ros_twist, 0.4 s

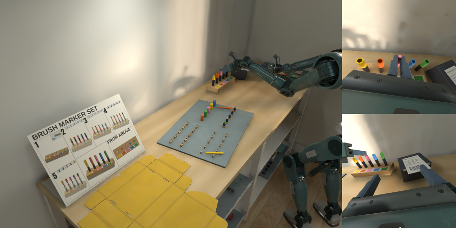R 654 210 108, 67 72 -18, 73 -68 0, 110. L 655 476 134, 81 34 -48, 39 -92 1, 9. Base. Camera -836 1264 795, 82 -23 -53, -27 -96 0

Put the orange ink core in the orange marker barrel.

right_twist: {linear: {x: 0.000, y: 0.000, z: 0.000}, angular: {x: 0.00, y: 0.00, z: 0.00}}
right_gripper: {position: 0.110}
left_twist: {linear: {x: 0.000, y: 0.000, z: -0.001}, angular: {x: 0.00, y: 0.00, z: 0.00}}
left_gripper: {position: 0.023}
cmd_vel: {linear: {x: 0.000, y: 0.000}, angular: {z: 0.000}}
